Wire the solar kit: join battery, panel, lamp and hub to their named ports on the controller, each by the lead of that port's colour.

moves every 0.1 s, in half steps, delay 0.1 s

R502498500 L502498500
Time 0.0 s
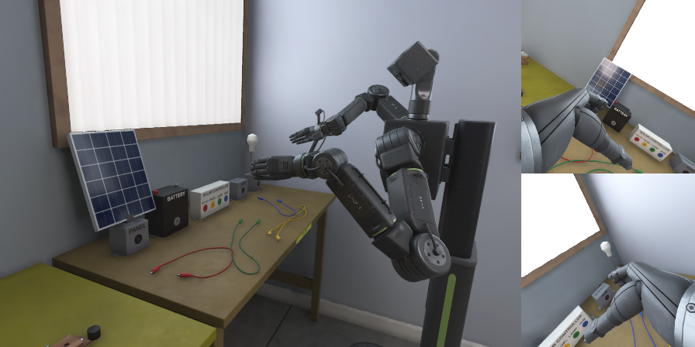C512 R536531599410543495497506600081t513490603i518589604m503590605r489590602l476588586e631483618 L508540470474531591597504526081t513510603i518411604m503411605r489410602l476412586e593579413

R502494500 L502494500
R502482500e500484500 L502484500e500484500
R504466499e500468500 L504466499e500468500
R504448499e500452500 L504448499e498452500
R504436501e504444499 L504434501e491442498
R502434502e504442499 L502432502e491440496
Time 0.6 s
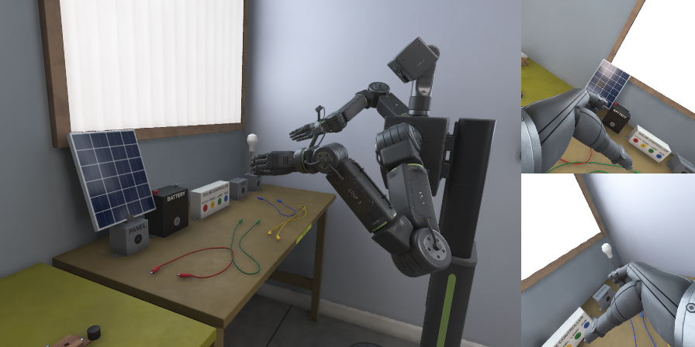C512 R536526599410543495497506600081t513490603i518589604m503590605r489590602l476588586e632479618 L508535470474531591597504526081t513510603i518411604m503411605r489410602l476412586e593574412

R502438502e502444500 L502438500e495442497
R502446500e500446500 L502446500e500446500
R502446500e500446500 L502446500e500448500
R504446499e500446500 L504444499e500448500
R504446499e498448500 L504446499e500448500
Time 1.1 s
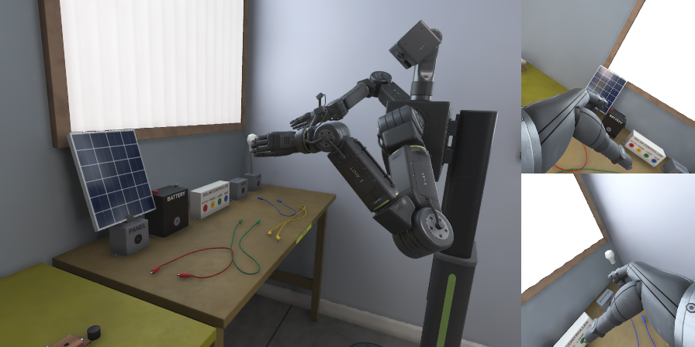C512 R536514599410543495497506600081t513490603i518589604m503590605r489590602l476588586e632467618 L508523470474531591597504526081t513510603i518411604m503411605r489410602l476412586e592562412

R504448499e498448500 L504448499e500448502
R502452500e496450501 L502452502e504450501
R502462502e494454501 L502462502e509454504
L502476500e509470504
hold
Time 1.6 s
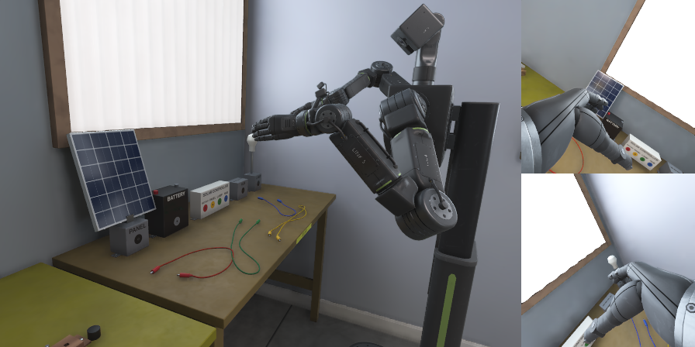C512 R536503599410543495497506600081t513490603i518589604m503590605r489590602l476588586e632456618 L508512470474531591597504526081t513510603i518411604m503411605r489410602l476412586e592552412

R504496499
hold
hold
Lm500501500
Li498500500m500513500r500507501l500501501
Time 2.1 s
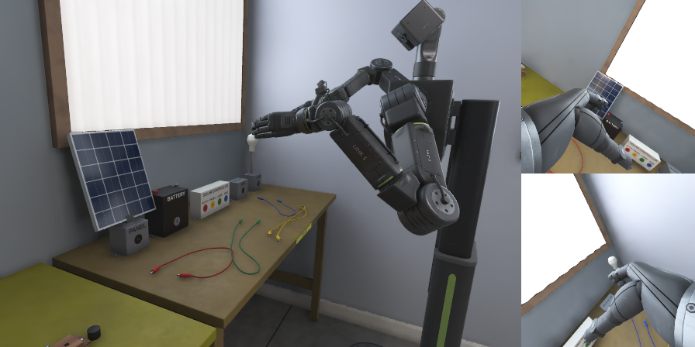C512 R536502599410543495497506600081t513490603i518589604m503590605r489590602l476588586e631454618 L508511470474531591597504526081t513510603i518411604m503411605r489410602l476412586e593550413

Li497500500m500540488r500532497l501517506
Li496500500m501547471r501553476l505544499
Li497500500m502537460r502548460l506553476
Li498500500m502517468r502526458l504537460
Lr500506475l501514465
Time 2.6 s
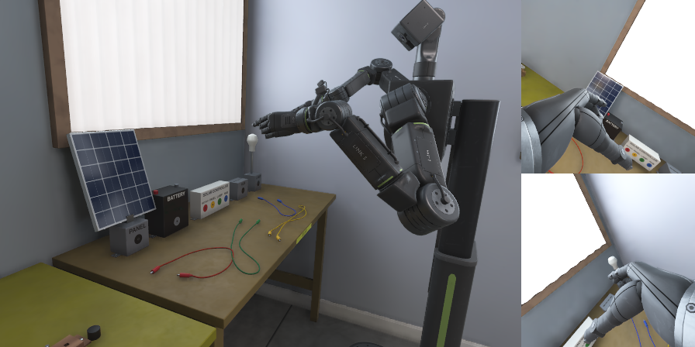C512 R536502599410543495497506600081t513490603i518589604m503590605r489590602l476588586e631454618 L508511470474531591597504526062t513510603i514411604m505461573r491465574l482462577e593550413

Lr500500490
Lm500500498r500499496l501500495
R505508495498500498500 L501508496498496498500t500495501i500505501m500500499l501500498
R512526488493502497500 L497526484495490495500t500491500i499510498
R522550476486502492500 L491550471492482489500t500488496i500511496
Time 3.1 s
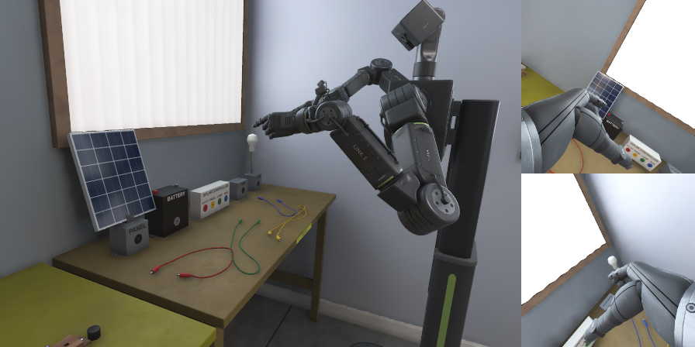C512 R536503599410543494497506600081t513490603i518589604m503590605r489590602l476588586e631454618 L508512470474532591596504526057t513508604i513414605m505463563r491466556l482468550e593550413

R534576463479502488500 L484574456489472484500t500487489i500512489
R540594454475504484500e469530506 L480590447484466481500t500488487i500511488
R545606449472504483500e462534505 L477600441484462479500t500490490i500510491
R545610447472504481500e458540504 L477602441481460477500t501489495i501510496
R545612447470504481500e458546506 L477602441481458477500t501490498i501509499
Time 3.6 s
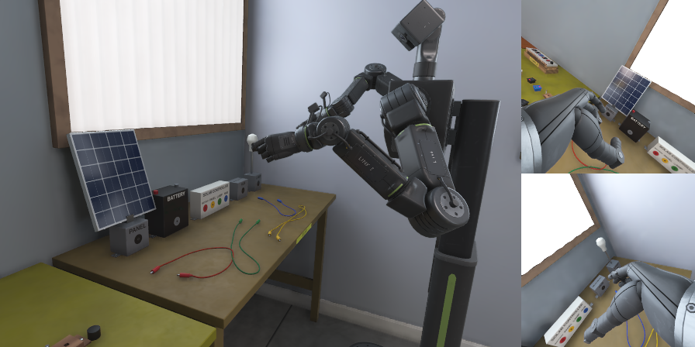C512 R543520591414550489501522598081t513490603i518589604m503590605r489590602l476588586e626459619 L503529460460543581589496546029t513489592i513433592m505463563r492466556l482467550e600552415

R545614447470504481500e456552504 L477600443481458477500t501495499i501505500
R545614449470504481500 L477600443481458477500t500498500i501505500
R547612448470504481500 L476598446481460477500
R547612447470504481500 L476598446481460477500i500503500
R547612447470504481500e464572501 L476596446481460477500t500498500
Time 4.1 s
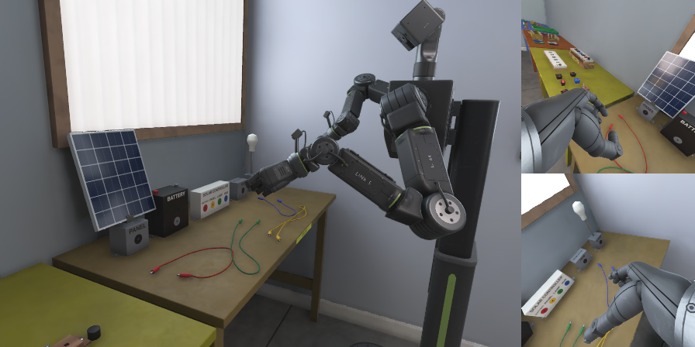C512 R552544580421558481508541591081t513490603i518589604m503590605r489590602l476588586e617471620 L497551447448560560570490570017t514482591i514442591m505463563r492466556l482467550e603557421

R545612447470504479500 L476598446481458477500t501496500
R545612447470504479500 L475598444481458477500t500499499i500502499
R545612449470504481500 L473598444481458477500t500493498i501508497m500500498r500500498l500500499e465520533
R545612449470504481500 L473600444481460477500t500499500i500501500m499500500r500501500l500499500e459516532
R546608451470504483500 L473600444480460477500t501494499i501505499m500500499r500500499l500500499e453514533
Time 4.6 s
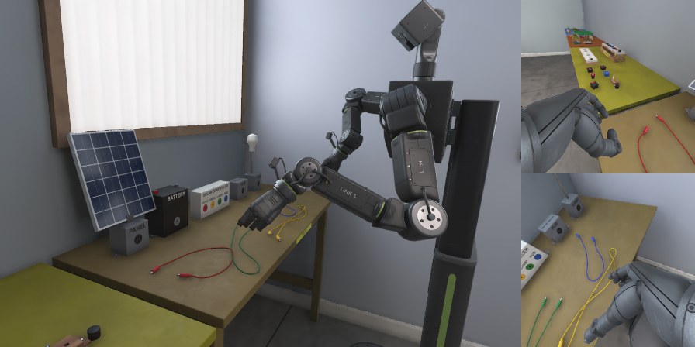C512 R561568568428563470518558579081t513490603i518589604m503590605r489590602l476588586e610487620 L491572435445575536545491589010t514478590i515447590m505463562r492466555l482467550e598562428

R541596456475504484500 L473602442481460477500t500501501i499496502m500500501r500500501l500500501e448514536
R534578463479502488500 L471602444481460477500e439512536
R524552475486500490500 L474592448484464481500i499496501
R514528487 L480576457487470484500
L486550470490480490500
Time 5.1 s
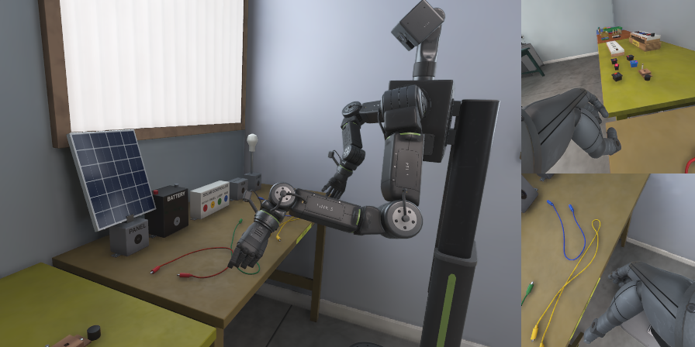C512 R568586560434564461525568569081t513490603i518589604m503590605r489590602l476588586e609503618 L485594422451587511518497598011t514478590i514444592m505463562r492466556l482467550e588564435

L493526485
L499508494
hold
L502498500500498500500
hold
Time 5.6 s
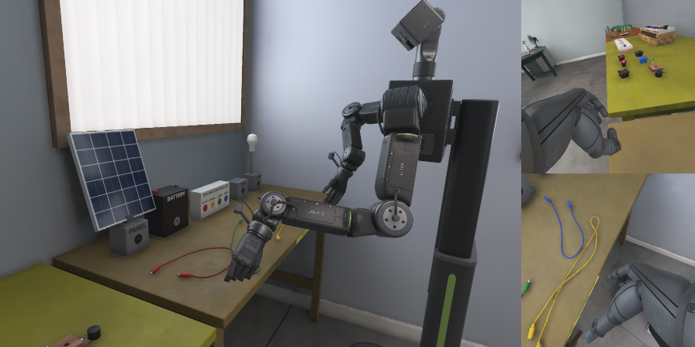C512 R569586559434564461525568569081t513490603i518589604m503590605r489590602l476588586e609504618 L484599419454589505512500599012t514478591i514443592m505463562r492466556l482467550e583565437

hold
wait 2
R504498499 L504496499
R506498501
hold
L504498501
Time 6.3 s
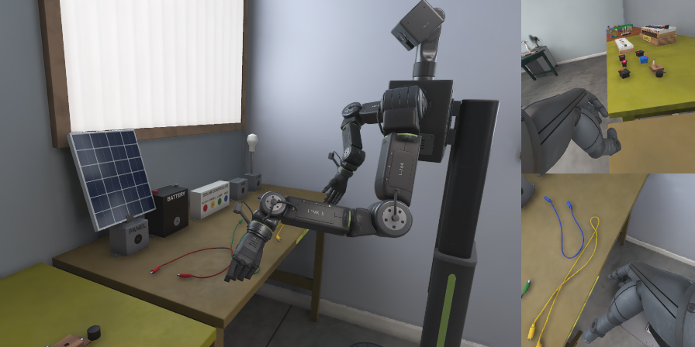C512 R569586559434564461525568569081t513490603i518589604m503590605r489590602l476588586e609504618 L484599419454589505511500599012t514478591i514443592m505463562r492466556l482467550e583565438

hold
hold
hold
L502498500
B506497502
B516493505
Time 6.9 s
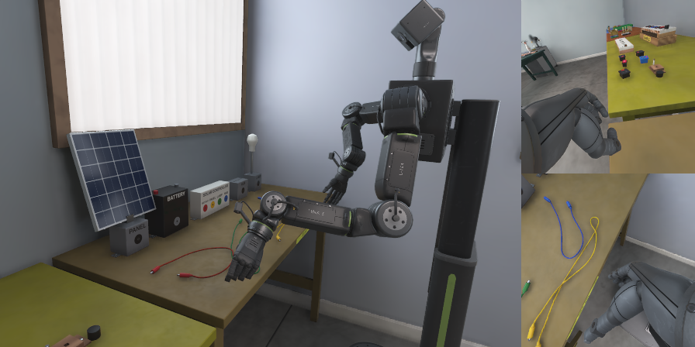C512 R569586560434564461525568569081t513490603i518589604m503590605r489590602l476588586e609504619 L484599419454589505511500599012t514478591i514443592m505463562r492466556l482467550e583565438

B528488510
B538484513
B548480516
R497502505 B554477518
B558475519
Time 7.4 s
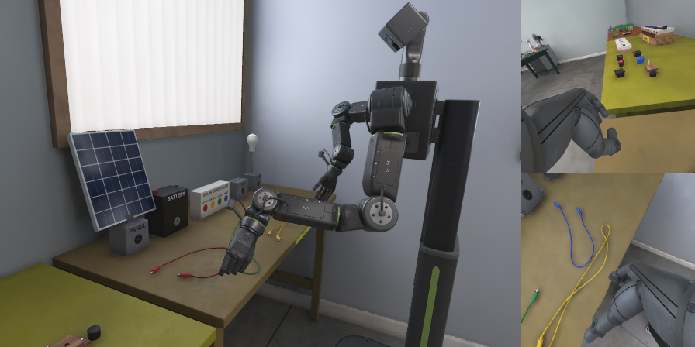C512 R558586570436564458523568570081t513490603i518589604m503590605r489590602l476588586e596503631 L478598427454589504508500600012t514478591i514443592m505463562r492466556l482467550e576565449

B559475520
B557476519
B553478518
B547480516
B538484513
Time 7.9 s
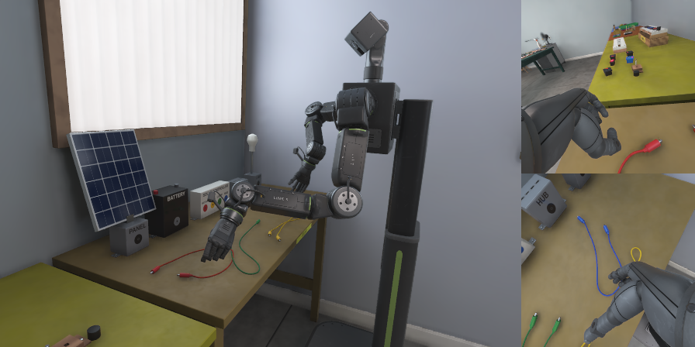C512 R534586591439564454518568571081t513490603i518589604m503590605r489590602l476588586e568504653 L464599442454589500501500600012t514478591i514443592m505463562r492466556l482467550e561565470

B527488509
B515493505
hold
hold
hold
